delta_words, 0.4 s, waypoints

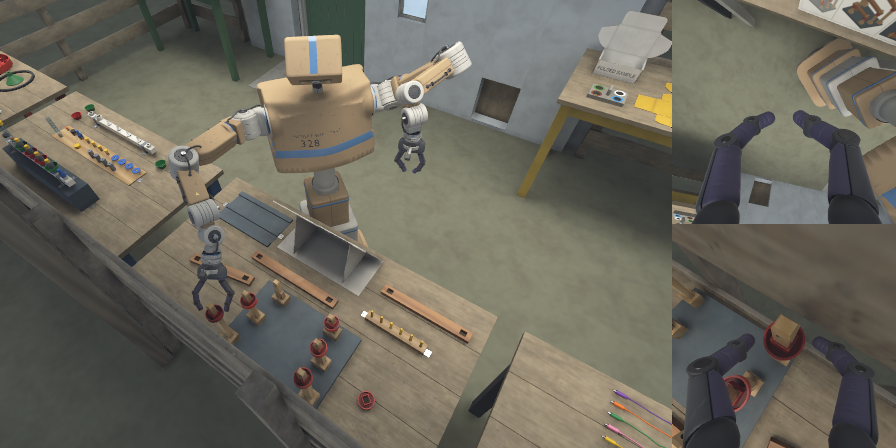R -434 1102 536, -5 74 -67, -100 -1 7, 68, tips 0 -43 146, 0 42 146. L 234 996 1026, 5 100 -1, -96 5 27, 20, tips 0 19 146, 0 -18 147. Base. Camera 2200, -3 79 61, 100 4 0

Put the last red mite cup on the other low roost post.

R right 18 up 31 away 52 tipnear 5 cw 3 tipleft 3 open 2t500499500i500501500 L right 0 tipaway 0 open 1t500500500i500500500 B500500500
